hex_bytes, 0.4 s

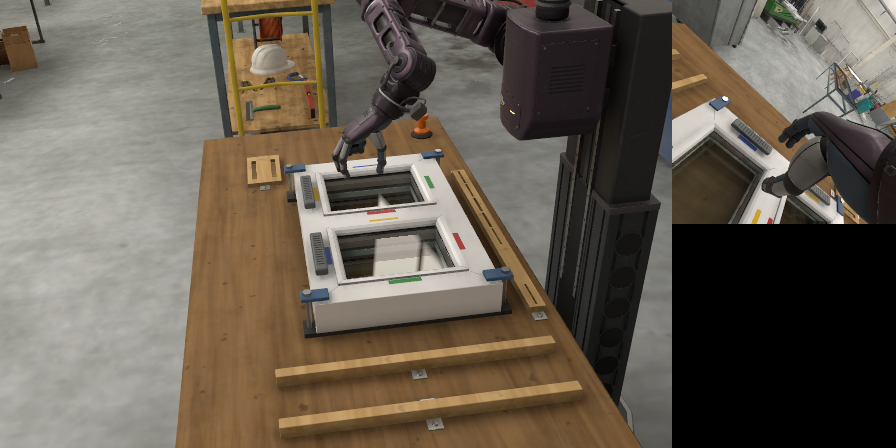R 17 600 1176, 0 100 0, -99 0 -13, 49, tips 12 8 105, 20 70 105, 5 71 105, -8 34 55, -18 32 50. Base. Camera 1675, -3 52 85, 100 5 0

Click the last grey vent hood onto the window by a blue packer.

done
